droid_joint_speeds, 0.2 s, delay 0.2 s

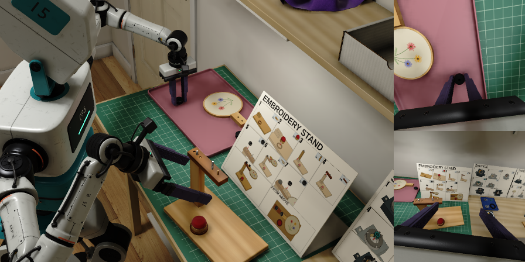R joints 84 63 -44 125 86 -82 -150, 482 -196 345, 66 38 -64, 50 -86 0, 128. L joints 68 98 -81 109 -92 77 -42, 318 516 23, 0 1 -100, -80 -59 -1, 32. Torso joints 312. Base. Camera 621 -1086 1275, -11 75 -65, 99 14 0

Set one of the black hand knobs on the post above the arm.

[0.00, 0.00, 0.00, 0.00, 0.00, 0.00, 0.00, 0.00, 0.04, 0.03, 0.09, 0.03, 0.04, 0.12, -0.01, 0.83, 0.000, 0.000, 0.000, 0.00]
